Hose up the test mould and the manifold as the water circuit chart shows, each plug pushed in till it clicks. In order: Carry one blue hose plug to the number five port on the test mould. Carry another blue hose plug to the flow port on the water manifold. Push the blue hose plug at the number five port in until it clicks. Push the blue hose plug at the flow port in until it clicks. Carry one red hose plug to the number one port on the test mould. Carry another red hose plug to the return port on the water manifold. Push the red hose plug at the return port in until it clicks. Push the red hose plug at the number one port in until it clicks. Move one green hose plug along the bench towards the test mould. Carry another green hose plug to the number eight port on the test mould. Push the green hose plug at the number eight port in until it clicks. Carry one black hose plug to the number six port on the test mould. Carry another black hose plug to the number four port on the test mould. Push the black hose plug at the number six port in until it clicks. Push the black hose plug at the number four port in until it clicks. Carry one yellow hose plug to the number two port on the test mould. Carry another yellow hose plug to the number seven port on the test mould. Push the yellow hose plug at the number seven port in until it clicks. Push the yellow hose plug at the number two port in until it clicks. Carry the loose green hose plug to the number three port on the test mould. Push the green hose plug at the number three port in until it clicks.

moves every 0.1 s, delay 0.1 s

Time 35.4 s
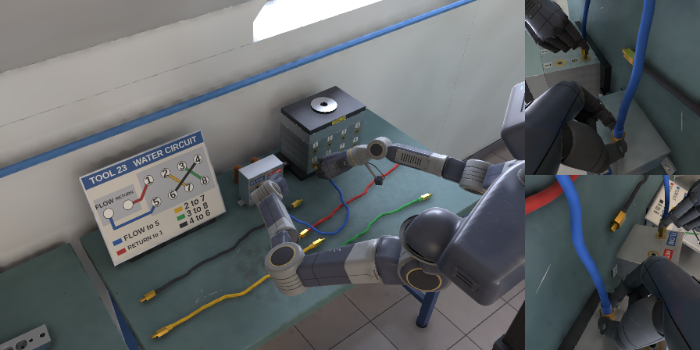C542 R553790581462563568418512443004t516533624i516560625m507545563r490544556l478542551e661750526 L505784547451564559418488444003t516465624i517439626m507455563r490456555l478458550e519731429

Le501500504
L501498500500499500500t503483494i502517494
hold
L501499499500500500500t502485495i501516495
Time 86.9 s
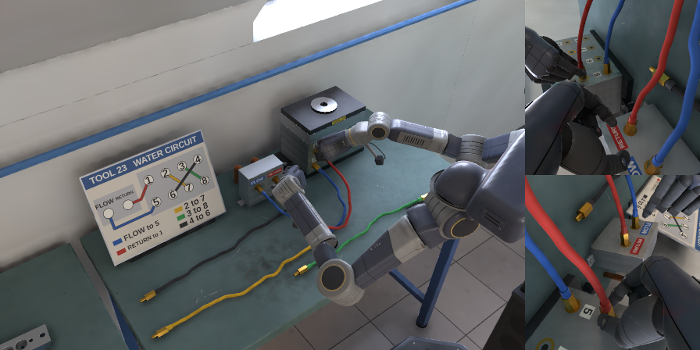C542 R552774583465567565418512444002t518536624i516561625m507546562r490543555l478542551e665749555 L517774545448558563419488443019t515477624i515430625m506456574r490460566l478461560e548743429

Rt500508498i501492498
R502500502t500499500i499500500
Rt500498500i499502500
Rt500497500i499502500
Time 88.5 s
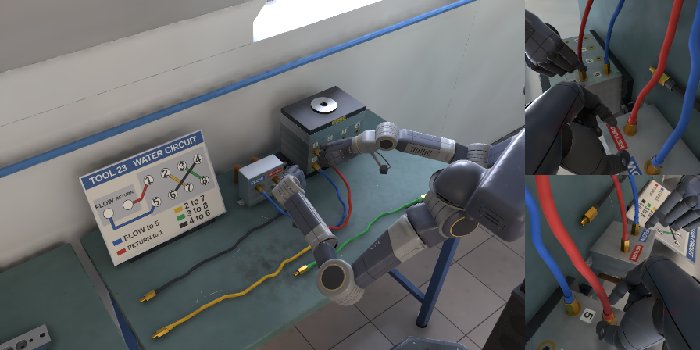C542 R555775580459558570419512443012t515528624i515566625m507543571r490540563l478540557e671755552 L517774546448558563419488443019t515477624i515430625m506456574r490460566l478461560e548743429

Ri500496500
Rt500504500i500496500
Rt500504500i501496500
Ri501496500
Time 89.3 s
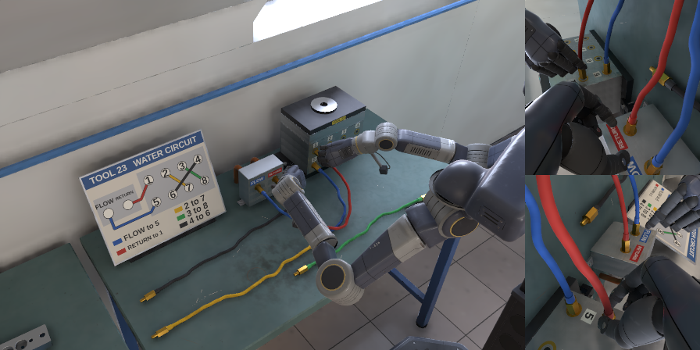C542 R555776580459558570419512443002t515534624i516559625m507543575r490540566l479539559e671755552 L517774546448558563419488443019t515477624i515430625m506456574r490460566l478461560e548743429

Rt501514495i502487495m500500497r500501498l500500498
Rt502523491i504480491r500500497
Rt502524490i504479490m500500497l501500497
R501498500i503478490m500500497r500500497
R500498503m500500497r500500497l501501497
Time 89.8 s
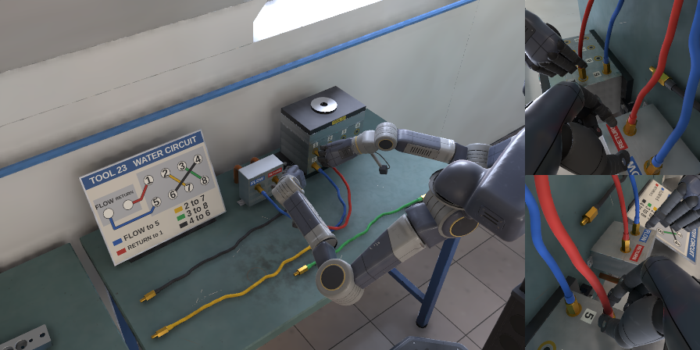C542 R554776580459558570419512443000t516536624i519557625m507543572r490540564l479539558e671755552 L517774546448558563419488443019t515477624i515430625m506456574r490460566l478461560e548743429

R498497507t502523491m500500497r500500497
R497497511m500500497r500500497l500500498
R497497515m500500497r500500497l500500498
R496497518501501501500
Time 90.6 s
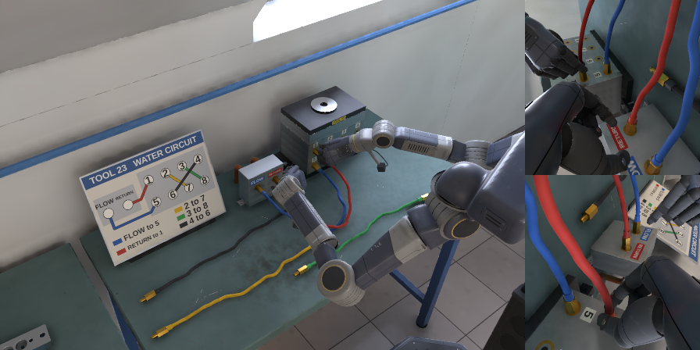C542 R553776582459559569420512442000t518537624i516556624m507544564r491541557l479540552e669753553 L517774545448557563419488443019t515477624i515430625m506456574r490460566l478461560e548743429

R503496505
R504497499
R505497495r500501499
R505497495
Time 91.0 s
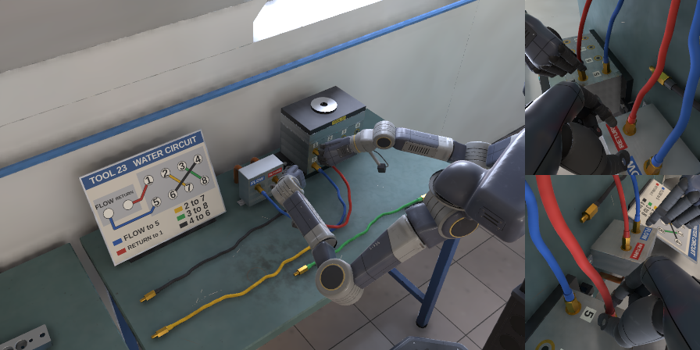C542 R553776581459558570419512443000t517537624i516556625m507545563r490542557l478541551e670754552 L517774546448558563419488443019t515477624i515430625m506456574r490460566l478461560e548743430

hold
R503497497
R502497499
hold
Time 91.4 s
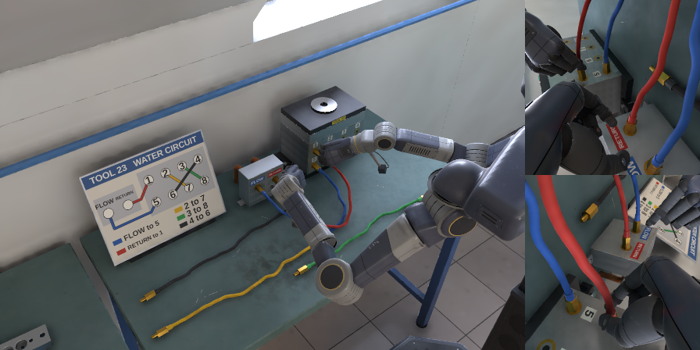C542 R554776581459558570419512443000t516537624i516557625m507545563r490542556l478541551e670755552 L517774546448558563419488443019t515477624i515430625m506456574r490460566l478461560e548743429

hold
hold
R503497497r500501500
Rt501514494i503486494m500500502r500500502l500499501
R504497496t500499499i500501499m499499507r500498506l501499503
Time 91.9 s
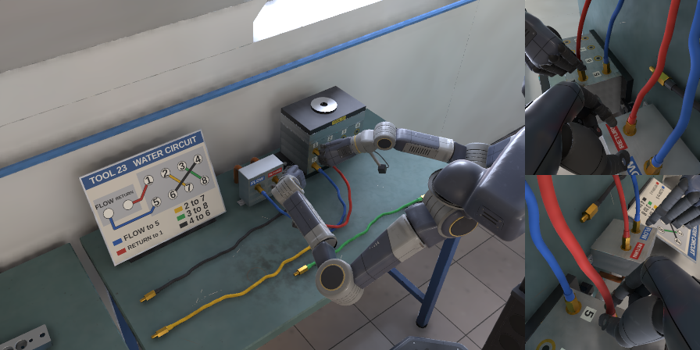C542 R554776581459558570419512443000t516537624i516557625m507545563r490543556l478541551e670755552 L517774546448558563419488443019t515477624i515430625m506456574r490460566l478461560e548743429

R504497495t499488500i499512500r500498505l501498507
R504497495t499486501i498514501m500499509r500499507l500499505
R504495496t499486501i498513501m500500505
R505489495t500494500i500505500m500499503r500500504l500500502
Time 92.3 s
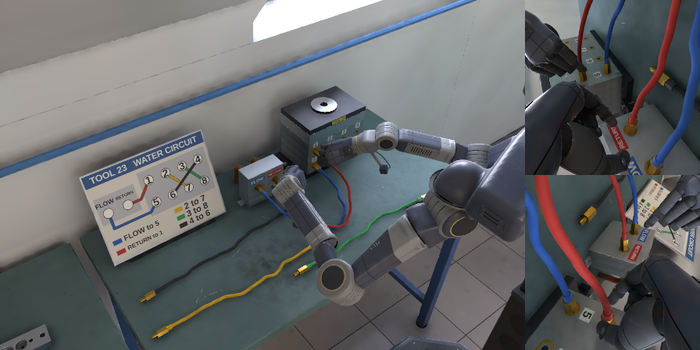C542 R555775580459558571419512443015t515526624i515569625m506543572r490540563l479539557e671756552 L517774546448558563419488443019t515477624i515430625m506456574r490460566l478461560e548743429

R506482494t500499500m500500501
R506478493i500499500m500500501
R506479493l500500501
R504487496
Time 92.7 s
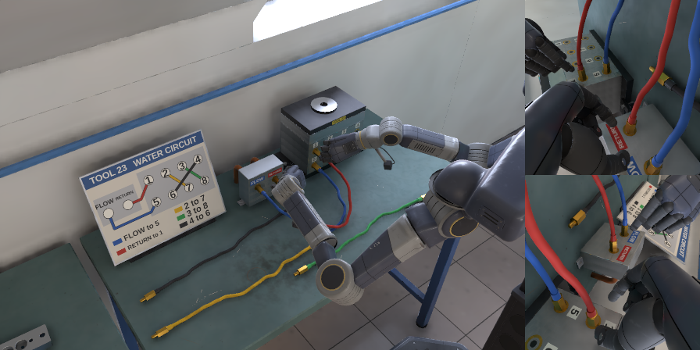C542 R557767577459558570419512443019t515523624i515571625m506543574r490541566l479539559e671755552 L517774546448558563419488443019t515477624i515430625m506456574r490460566l478461560e548743429

Ri500499500
hold
hold
hold
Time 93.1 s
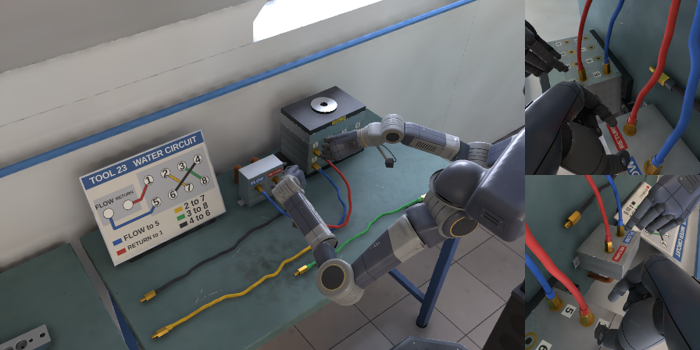C542 R557765576459558570419512443019t515523624i515571626m506543574r490541566l478539559e671755553 L517774546448558563419488443019t515477624i515430625m506456574r490460566l478461560e548743429

hold
hold
R502498500
hold
R502499500
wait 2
R511497497500503500500 L504497492500497500500
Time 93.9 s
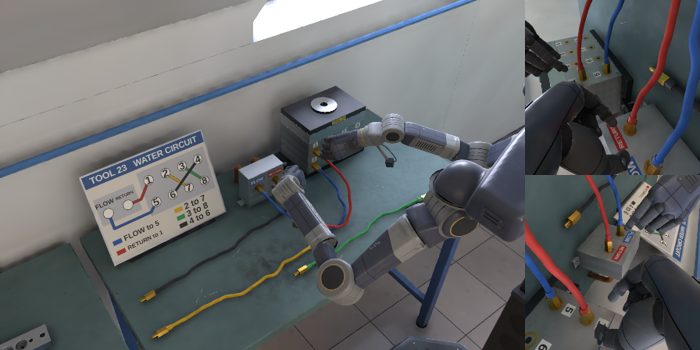C542 R557765576459558571419512443019t515523624i515571626m506543574r490541566l478539559e671755553 L517774546448558563419488443019t515477624i515430625m506456574r490460566l478461560e548743429

R522494494500507500500 L507496484500493500500
R531493492500510500500e515512491 L509496478500490500500e509500477
R534495491500511500500 L510496476500489500500
R531497492500514500500 L509497477500486500500
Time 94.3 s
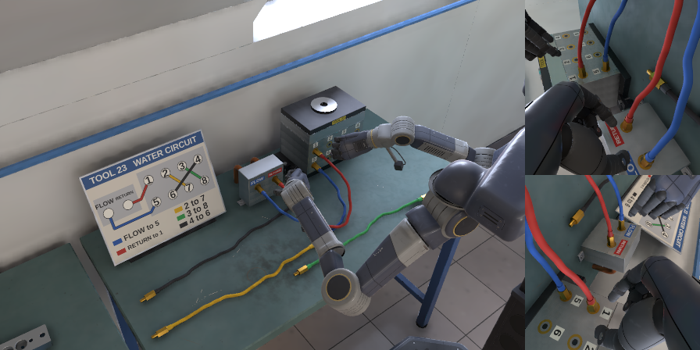C542 R567763574467558575413512452019t515523624i515571626m506543574r490541566l478539559e675758550 L519773538441558556426488434019t515477624i515430625m506456574r490460566l478461560e551744422

R527499493500517500500 L509499481500483500500
R527499493500519500500 L508499481500482500500
R530499493500519500500 L508498480500482500500
R532499492500519499500 L509498478500482500500
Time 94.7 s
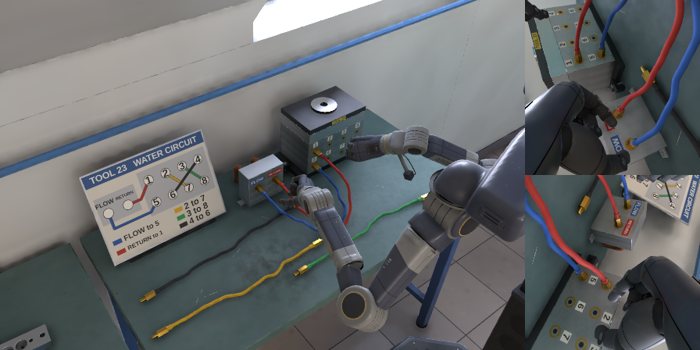C542 R578763572484558580405511472019t515523624i515571626m506543574r490541566l478539559e678764543 L522772530430558543441488420019t515477624i515430625m506456574r490460566l478461560e559749415

R532501492501519499500 L509499477499481500500
R532504492501518500500 L509501477499481500500
R532506492500518500500 L508503477499481501500
R530507493500519499500 L507503478499482501500
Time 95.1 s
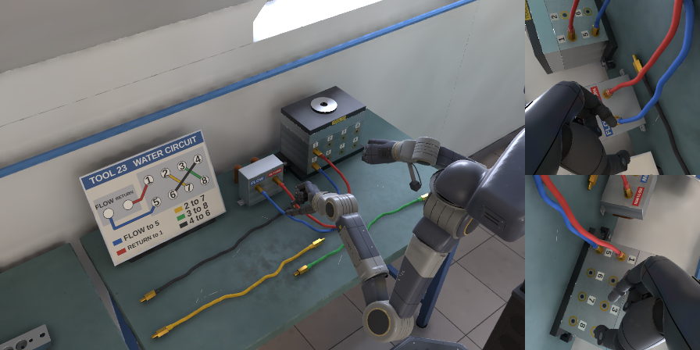C542 R595764568509558581401511503019t515523624i515571626m506543574r490541566l478539559e681768535 L525773518421558519469489406019t515477624i515430625m506456574r490460566l478461560e576761415

R529509493500519499500 L507504480500482500500e529513506
R528511493500518500500 L507505480500482500500e519507502
R528512493500518500500 L507506480499482500500e510502498
R528513494500519499500 L507507480499481500500e499497495
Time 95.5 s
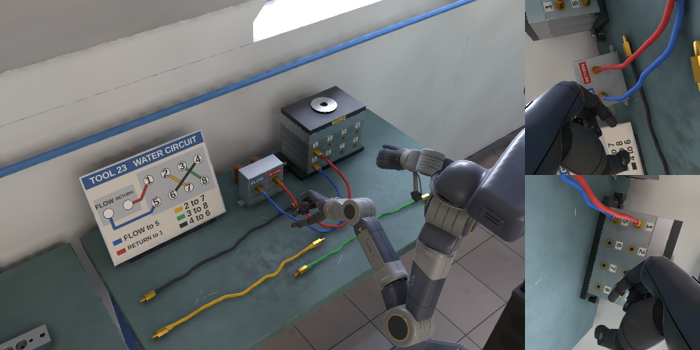C542 R608768565531558575405511530019t515523624i515571626m506543574r490541566l478539559e683771530 L528775508419558497495488401019t515477624i515430625m506456574r490460566l478461560e589767417

R528515495500519499500 L507507480500481500500e495496495
R527516495500518499500 L506507481500482500500e497499499
R527515495500518500500 L506507482500482500500e498501503
R526513495500518500500 L506507482500482500500e498501506
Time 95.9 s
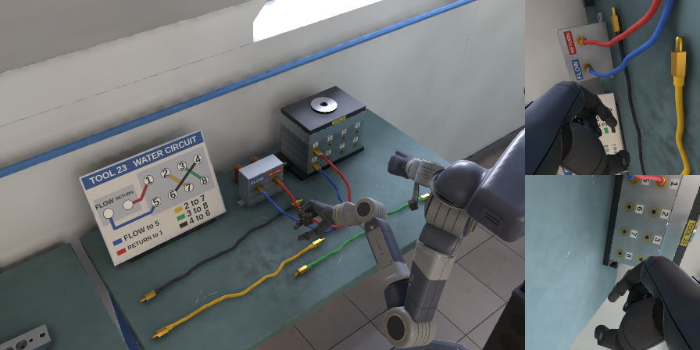C542 R620774563551558564417512555019t515523624i515571626m506543574r490541566l478539559e685772525 L530778499423558475523488403019t515477624i515430625m506456574r490460566l478461560e589766414

R526512495500518500500 L506506482499482501500e496502507
R528512495500517499500 L506505480499482501500e494500504
R530510495500516499500 L506504479500484500500e493498501
R525506496500513500500 L505502483500488500500e494498500
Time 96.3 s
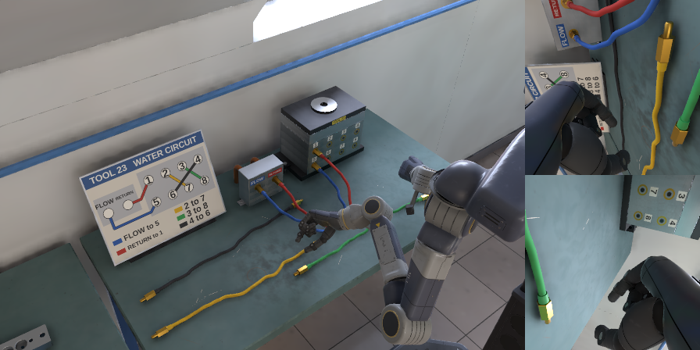C542 R633780560566558548435512575019t515523624i515571626m506543574r490541566l478539559e687774521 L532781490432557455548488413019t515477624i515430625m506456574r490460566l478461560e587766416

R516503497500508500500 L504501489500492500500e496500502
R508501498500504500500 L503500494500495500500e498500502
hold
hold
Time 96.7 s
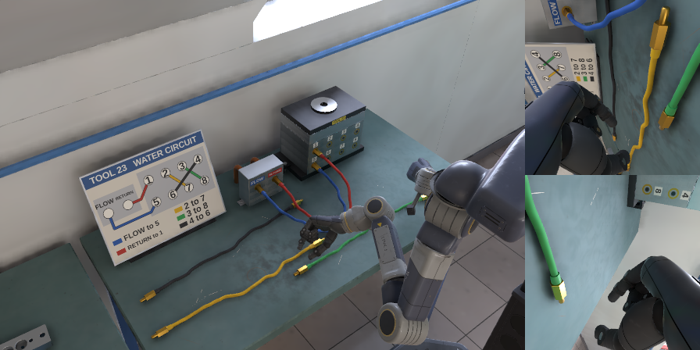C542 R639781558571558541443512581019t515523624i515571626m506543574r490541566l478539559e690774518 L534781485437558448557489419019t515477624i515430625m506456574r490460566l478461560e585765415

hold
hold
hold
R499509500500503500500 L501509500e492496497
R497520500500506500500 L502520500e484491494
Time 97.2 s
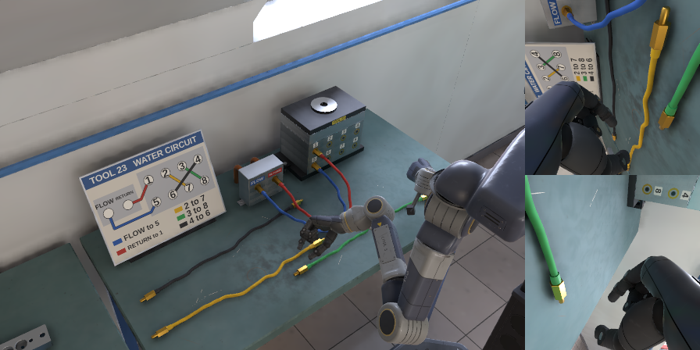C542 R639782559571558541443512582019t515523624i515571626m506543574r490541566l478539559e690774518 L534782485437558448557489419019t515477624i515430625m506456574r490460566l478461560e585765416

R495526499500508500500 L502526500e478488494
R495528498500509500500 L502528501e476487497
R498525499 L502526500e478489500
R500522499 L502522500e482491502
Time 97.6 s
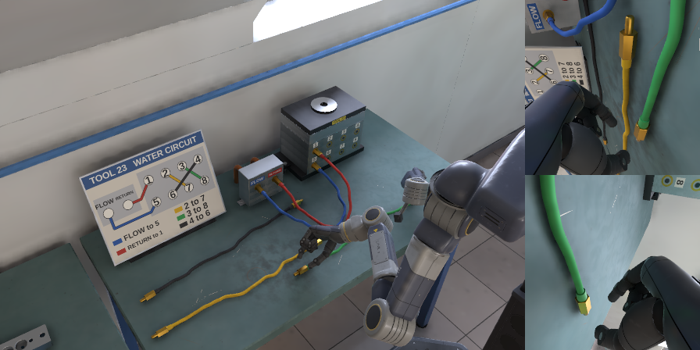C542 R636793558576557532454512588019t515523624i515571626m506543574r490541566l478539559e686774521 L534794486437557448557488419019t515477624i515430625m506456574r490460566l478461560e576760414

R501519499 L502518500e485492503
R501516499500500501500 L502514500e491495503
R501509500 L501508499e497499501
R501503500
